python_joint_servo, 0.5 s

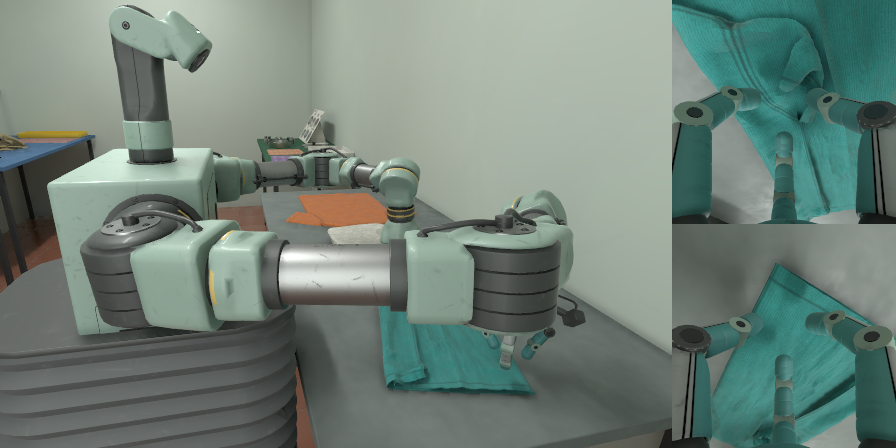R joints 96 27 -99 79 -116 102 34, 582 -155 52, 0 0 -100, -97 25 0, 44, tips 0 -30 147, 26 15 147, -26 15 147. L joints 86 33 -83 105 -136 115 30, 507 135 54, 11 1 -99, 99 -7 11, 46, tips 0 31 147, 27 -16 147, -27 -15 147. Torso joints 259. Base. Camera 153 -646 473, 22 92 -32, 97 -23 2
right.servo_j([1.667, 0.464, -1.720, 1.371, -2.022, 1.778, 0.593])
right.gripper.move(0.044)
right.move_thumb(0.000, -0.030, 0.147)
right.move_index(0.026, 0.015, 0.147)
right.move_middle(-0.026, 0.015, 0.147)
left.servo_j([1.507, 0.569, -1.453, 1.836, -2.378, 2.006, 0.522])
left.gripper.move(0.046)
left.move_thumb(0.000, 0.031, 0.147)
left.move_index(0.027, -0.016, 0.147)
left.move_middle(-0.027, -0.015, 0.147)
torso.move(0.259)
base.move(0.000, 0.000, 0.000)

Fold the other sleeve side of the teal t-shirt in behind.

right.servo_j([1.628, 0.491, -1.684, 1.356, -2.069, 1.797, 0.975])
right.gripper.move(0.035)
right.move_thumb(0.000, -0.028, 0.146)
right.move_index(0.023, 0.013, 0.146)
right.move_middle(-0.023, 0.013, 0.146)
left.servo_j([1.496, 0.596, -1.488, 2.033, -2.545, 1.944, 0.615])
left.move_index(0.026, -0.015, 0.147)
left.move_middle(-0.026, -0.015, 0.146)
